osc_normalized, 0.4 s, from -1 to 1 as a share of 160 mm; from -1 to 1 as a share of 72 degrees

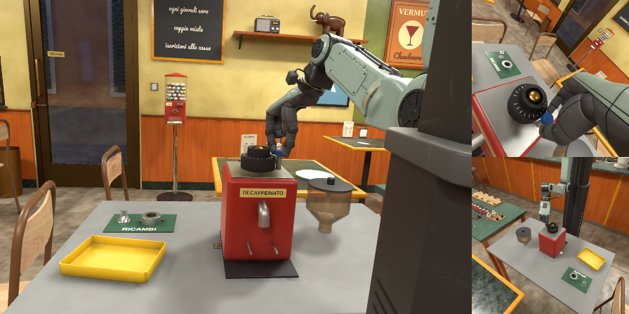R 484 194 275, -1 0 -100, 79 62 0, 13, tips 20 33 149, 21 79 150, 8 53 78, -13 50 70. Camera -325 216 418, 97 11 -21, 12 -99 5

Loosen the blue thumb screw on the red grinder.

[0.001, -0.002, 0.000, 0.001, 0.002, -0.368, 0.68, 0.000, 0.000, 0.000, 0.002, 0.002, 0.000, 0.000, 0.000, 0.040, 0.000, -0.009, 0.045]
